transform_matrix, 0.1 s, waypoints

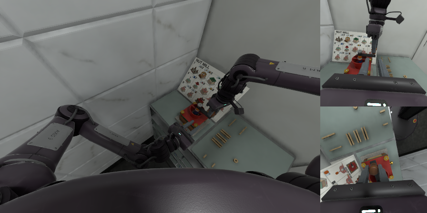R 431 -300 232, 0 0 -100, -36 93 0, 26. L 350 -177 258, 56 -81 -17, -82 -57 0, 26. Base. Camera 128 -5 740, 57 -2 -82, -4 -100 0
right matrix: -0.933 -0.361 0.002 0.431 -0.361 0.933 -0.003 -0.300 0.000 -0.003 -1.000 0.232; gripper: 0.026
left matrix: 0.098 -0.820 0.564 0.350 -0.141 -0.572 -0.808 -0.177 0.985 -0.001 -0.171 0.258; gripper: 0.026
base: 0.000 0.000 0.000

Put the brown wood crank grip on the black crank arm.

right matrix: -0.934 -0.358 0.003 0.431 -0.358 0.934 -0.003 -0.300 -0.002 -0.004 -1.000 0.227; gripper: 0.000
left matrix: 0.101 -0.821 0.562 0.350 -0.137 -0.571 -0.809 -0.176 0.985 0.005 -0.170 0.258
base: 0.000 -0.001 0.000
